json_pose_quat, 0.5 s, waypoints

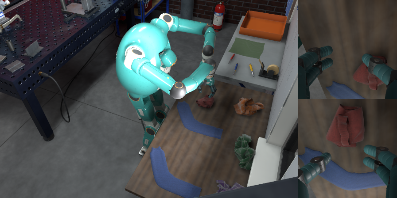R 429 -51 907, 1 0 -100, 99 -17 1, 54, tips 0 -36 146, 12 35 146, -12 35 147. L 376 102 896, 0 0 -100, 97 -25 0, 49, tips 0 34 145, 12 -33 147, -12 -32 147. Base. Camera 650 -1306 2078, -33 64 -70, 91 42 -4
{"right": {"position": [0.429, -0.051, 0.907], "rotation": [0.002, 0.763, 0.646, 0.002], "gripper": 0.054, "thumb": [0.000, -0.036, 0.146], "index": [0.012, 0.035, 0.146], "middle": [-0.012, 0.035, 0.147]}, "left": {"position": [0.376, 0.102, 0.896], "rotation": [0.002, -0.791, -0.611, 0.001], "gripper": 0.049, "thumb": [0.000, 0.034, 0.145], "index": [0.012, -0.033, 0.147], "middle": [-0.012, -0.032, 0.147]}, "base": [0.000, 0.000, 0.000]}

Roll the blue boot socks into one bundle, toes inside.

{"right": {"position": [0.463, -0.098, 0.907], "rotation": [0.002, 0.845, 0.535, 0.002], "gripper": 0.040, "thumb": [0.000, -0.032, 0.146], "index": [0.012, 0.031, 0.147], "middle": [-0.012, 0.032, 0.147]}, "left": {"position": [0.365, 0.064, 0.900], "rotation": [0.002, -0.739, -0.674, 0.001], "gripper": 0.046, "thumb": [0.000, 0.033, 0.145], "index": [0.012, -0.031, 0.147], "middle": [-0.012, -0.031, 0.147]}}
